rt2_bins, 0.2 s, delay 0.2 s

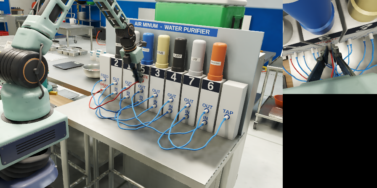R 658 45 182, 42 0 -91, 0 -100 0, 13. Base. Camera -316 -682 563, 76 55 -36, 60 -80 5

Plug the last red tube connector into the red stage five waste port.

0 134 128 130 127 125 128 255 128 128 128
